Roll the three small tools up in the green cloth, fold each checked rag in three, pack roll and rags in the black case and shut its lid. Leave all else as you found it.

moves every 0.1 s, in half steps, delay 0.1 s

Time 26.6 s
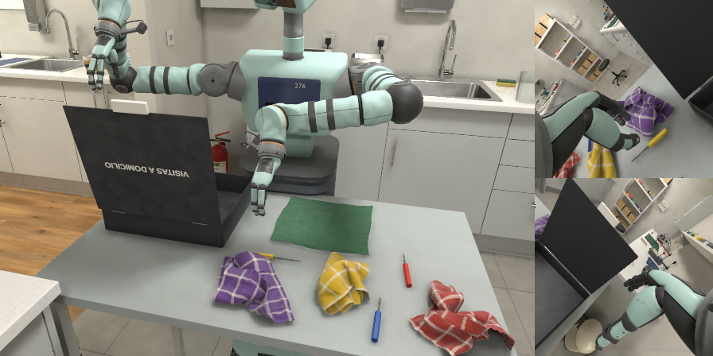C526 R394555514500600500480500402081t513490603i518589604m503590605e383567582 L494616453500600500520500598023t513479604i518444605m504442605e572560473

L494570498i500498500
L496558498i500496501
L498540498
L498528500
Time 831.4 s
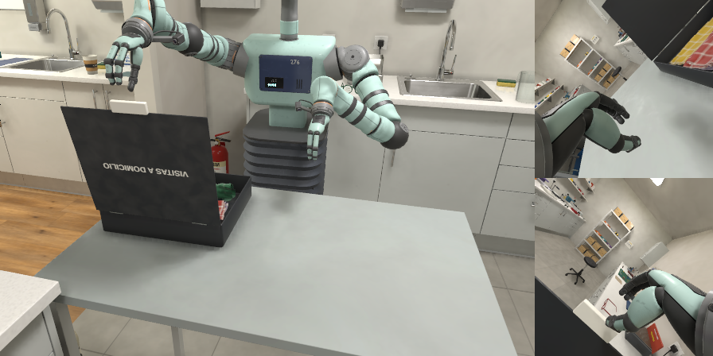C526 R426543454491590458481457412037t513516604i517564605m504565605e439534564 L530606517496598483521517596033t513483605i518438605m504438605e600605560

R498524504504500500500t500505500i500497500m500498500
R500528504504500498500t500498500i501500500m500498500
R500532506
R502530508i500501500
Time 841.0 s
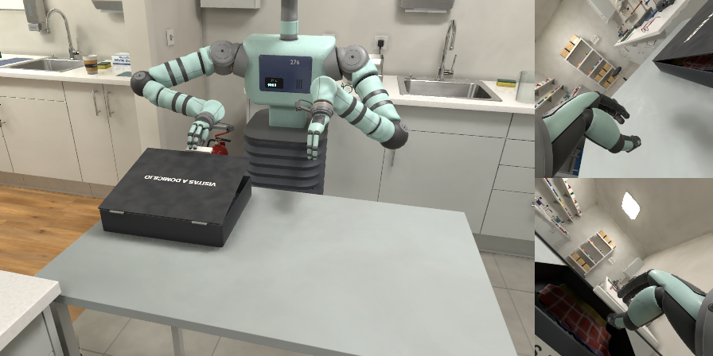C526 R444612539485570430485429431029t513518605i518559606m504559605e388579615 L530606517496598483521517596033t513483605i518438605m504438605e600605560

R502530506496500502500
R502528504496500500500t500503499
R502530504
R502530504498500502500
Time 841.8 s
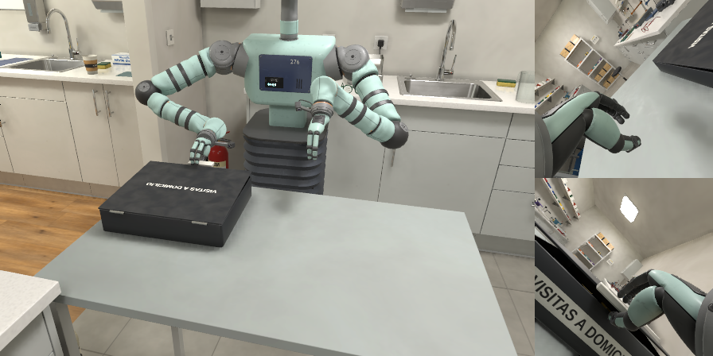C526 R444625540484567427486426434026t513520604i518559606m504559605e390588617 L530606517496598483521517596033t513483605i518438605m504438605e600605560

Rt500499500
hold
hold
R500500500
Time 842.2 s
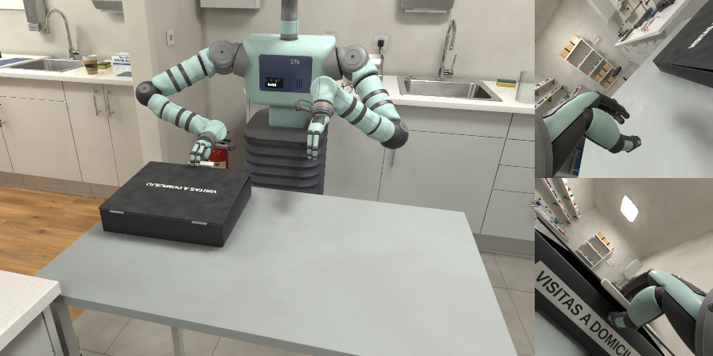C526 R444626540484567427486426434028t513519604i518559606m504559605e390587616 L530606517496598483521517596033t513483605i518438605m504438605e600605560

R500502500
R502504502
R502506502
R500506500i500500499
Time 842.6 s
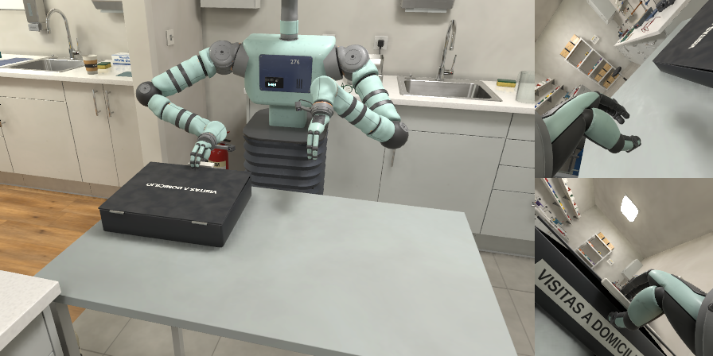C526 R444627540484567427486426435029t513519604i518560606m504561605e391588616 L530606517496598483521517596033t513483605i518438605m504438605e600605560

R500506500
R502506500
R500506500i500499500m500498500
R500504502
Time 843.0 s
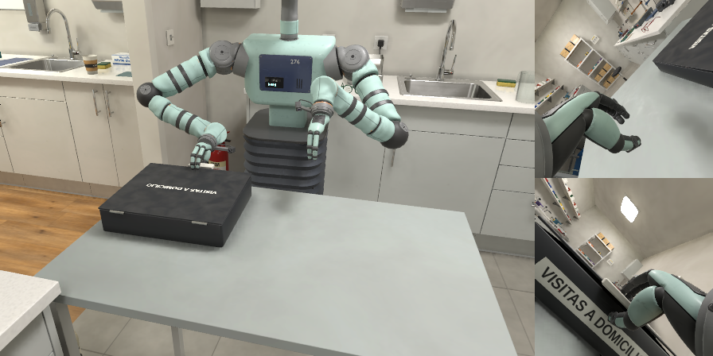C526 R444629540484567427486425435029t513519604i518560605m504561605e391589616 L530606517496598483521517596033t513483605i518438605m504438605e600605560

R500504502
Rm500497499
Ri500498500m500496499
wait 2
R500502502m500496499
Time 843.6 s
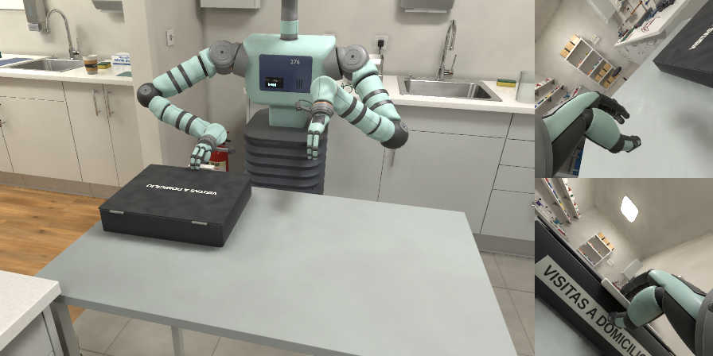C526 R444629540484567427486426435028t513519604i518560605m504561605e391589616 L530606517496598483521517596033t513483605i518438605m504438605e600605560

hold
R500502502
R500504502m500496499
Rm500495499
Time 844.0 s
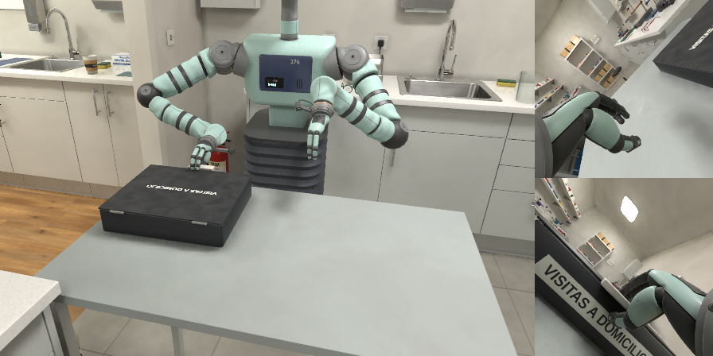C526 R444630540484567427487425435028t513519604i518560605m504561605e391589616 L530606517496598483521517596033t513483605i518438605m504438605e600605560

R500504502
Ri501498500
hold
Rm500494499
Ri500498500m500493499
hold
R500506500
hold
R500508500m500492498
R500510500502500498500i499498499
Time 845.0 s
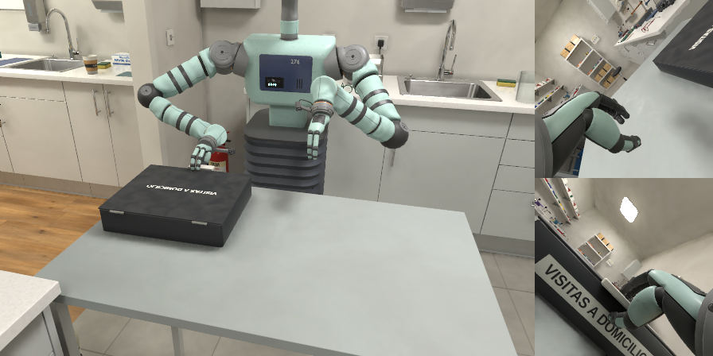C526 R444630540484566427487425435029t513519604i518560606m503561606e391590616 L530606518496598483521517596033t513483605i518438605m504438605e600605560

hold
R500510500m500491498
Ri500497500
Rm500490498
Ri500496500m500489498
hold
Rm501488497
R498506500
R498504500
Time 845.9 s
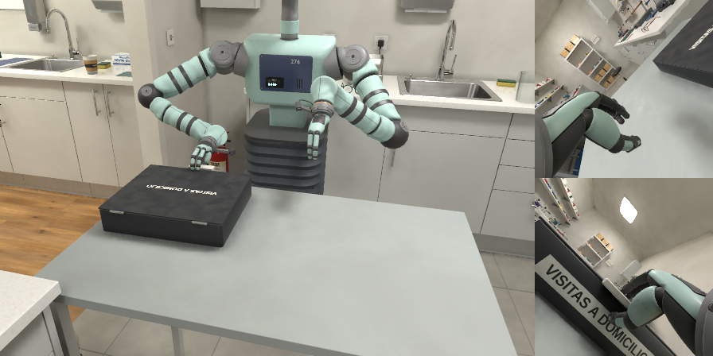C526 R444630540484566426487425436029t513519604i517560606m503562606e392590616 L530606518496598483521517596033t513483605i518438605m504438605e600605560

R500500500i501496499m500488497
R500498502m500488497
R500494502
R500492504
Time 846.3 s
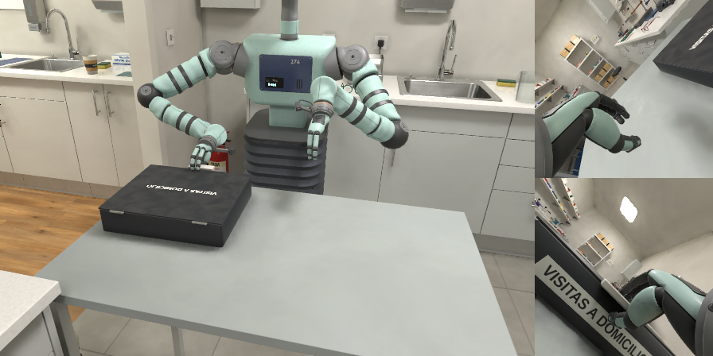C526 R444629540484566427486425435026t513519604i518558605m503558605e391589616 L530606517496598483521517596033t513483605i518438605m504438605e600605560

R500492504i499500500m501492497
R502494504i499502500m501495498
R502494502i500503500m500498499
Rm500501500
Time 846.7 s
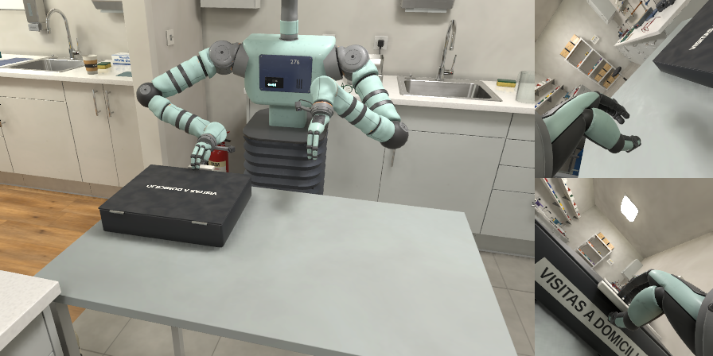C526 R444628540485567427486426435023t513519604i518558605m504551603e391589617 L530606517496598483521517596033t513483605i518438605m504438605e600605560

Rm500505501
Rm500507502
Rt500497500i500502501m500509502 Lt500502500i500498500m500498500
Rt500492500i500508500m500512501 Lt500508500i500492500m500492500
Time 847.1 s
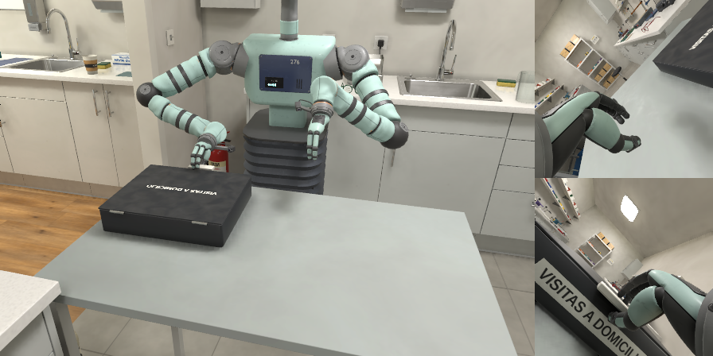C526 R444628540485567427486426434026t513519604i518560605m504557604e391589617 L530606517496598483521517596033t513483605i518438605m504438605e600605560

Rt500487500i500513500m500515500 Lt500513500i500487500m500487500
Rt500484500i500516500m500517500 Lt500517500i500484500m500484500
Rt500482500i500517500m500517500 Lt500518500i500483500m500483500
Rt500482499i500516499m500517500 L502496502t500515498m500485499
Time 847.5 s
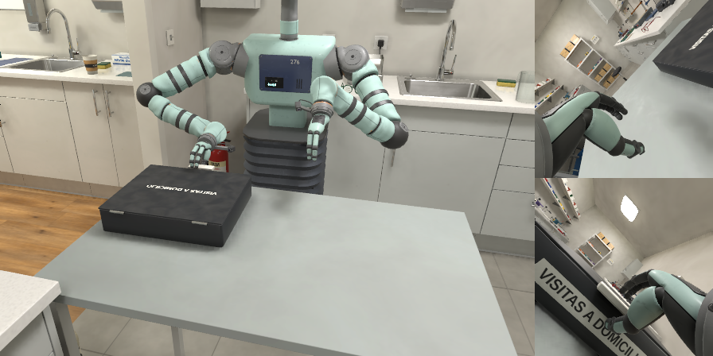C526 R444628540485567427486426434058t513505605i518575605m504575605e391589617 L530606517496598483521517596063t512498605i518422606m503423606e600605560

Rm500512500 Li500492498
Ri500505499 Lm500495500
hold
hold
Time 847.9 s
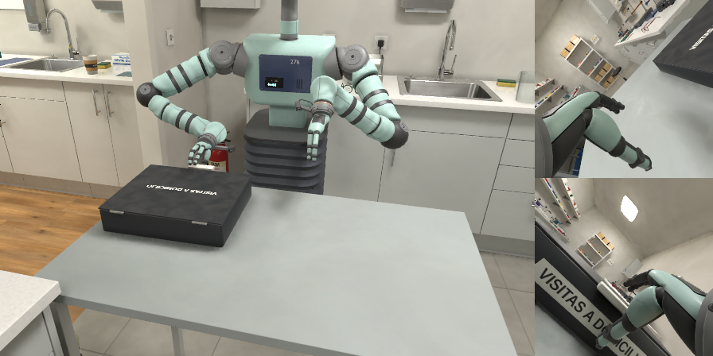C526 R444628540485567427486426434081t513490603i518589604m504590605e391589617 L530606517496598483521517596081t512510603i518414605m503410605e600605560

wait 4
R502496504
R502494506
R502494506 L500496502
R502496506
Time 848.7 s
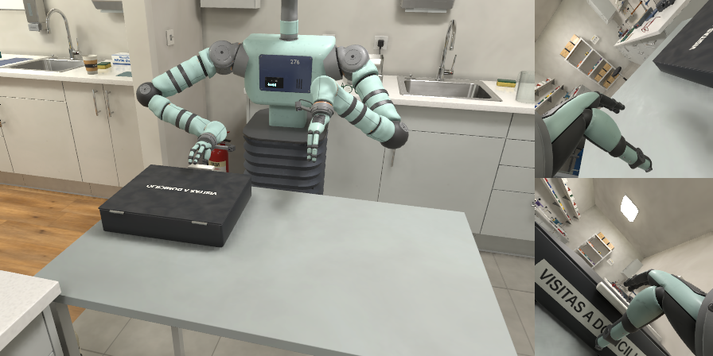C526 R444627541485567427486426434081t513490603i518589604m504590605e391588617 L530606517496598483521517596081t512510603i518414605m503410605e600605560

R502496508 L502496502
R503494510
R503494512e498496498 L502496502
R505496514
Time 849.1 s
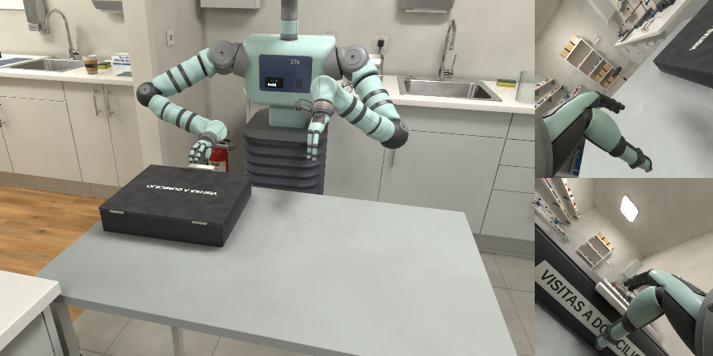C526 R444627543485567427486426434081t513490603i518589604m504590605e390588617 L530606517496598483521517596081t512510603i518414605m503410605e600605560

R505494514 L502494502
R503494514
R503494516 L500496502
R503492516
